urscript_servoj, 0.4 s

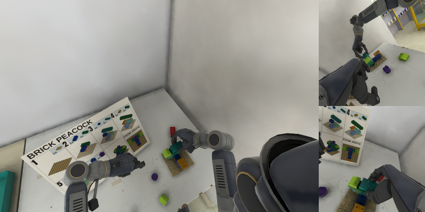R joints 9 -20 10 123 36 -78 -23, 330 -172 94, -7 32 -94, 98 20 -1, 26, tips 16 26 124, 23 66 126, 7 67 125, -10 43 56, -22 42 51. L joints 11 -16 -7 110 55 -92 -86, 279 40 77, 3 -34 -94, -9 94 -34, 29, tips 16 -16 107, 16 -77 107, 6 -44 74, -10 -40 66, -21 -39 59. Torso joints 654. Base. Head -15 50. Camera 105 -21 711, 61 -17 -77, -27 -96 0
servoj([0.1591, -0.3465, 0.1804, 2.1384, 0.6288, -1.3595, -0.3973]) # right
rq_move(187) # right
set_thumb([0.016, 0.026, 0.124]) # right
set_index([0.023, 0.066, 0.126]) # right
set_middle([0.007, 0.067, 0.125]) # right
set_ring([-0.010, 0.043, 0.056]) # right
set_little([-0.022, 0.042, 0.051]) # right
servoj([0.1917, -0.2774, -0.1176, 1.9185, 0.9621, -1.5995, -1.5070]) # left
rq_move(177) # left
set_thumb([0.016, -0.016, 0.107]) # left
set_index([0.016, -0.077, 0.107]) # left
set_middle([0.006, -0.044, 0.074]) # left
set_ring([-0.010, -0.040, 0.066]) # left
set_little([-0.021, -0.039, 0.059]) # left
set_torso([0.654])
set_base([0.000, 0.000, 0.0000])
set_head([-0.2699, 0.8786])

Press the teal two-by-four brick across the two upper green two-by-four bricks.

servoj([0.1613, -0.3670, 0.1752, 2.1280, 0.6621, -1.3282, -0.4193]) # right
rq_move(226) # right
set_thumb([0.019, 0.054, 0.114]) # right
set_index([0.022, 0.050, 0.121]) # right
set_middle([0.006, 0.055, 0.120]) # right
set_little([-0.021, 0.041, 0.052]) # right
set_ring([-0.010, -0.040, 0.065]) # left
set_head([-0.2677, 0.8787])
